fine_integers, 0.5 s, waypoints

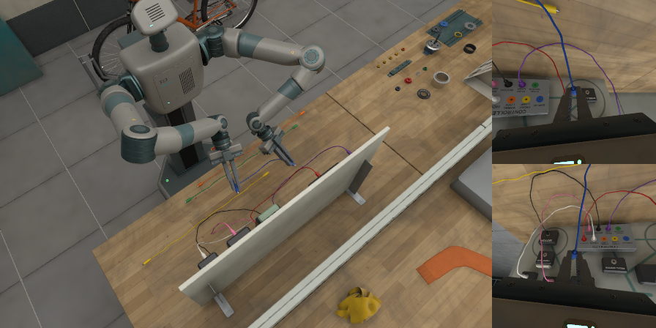R 607 -63 1139, 67 -20 -71, 28 96 0, 12. L 610 236 1009, 66 25 -71, -35 94 1, 12. Base. Camera 1094 -351 2341, -39 28 -88, 62 79 -3
60660,-6258,113901,3384,23405,-1411,1162,61037,23585,100895,-4172,23271,1818,1163,0,0,0

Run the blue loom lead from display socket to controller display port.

66620,-6004,119746,128,23583,24,0,66348,14250,100804,-91,23599,10,0,-10,-1,0
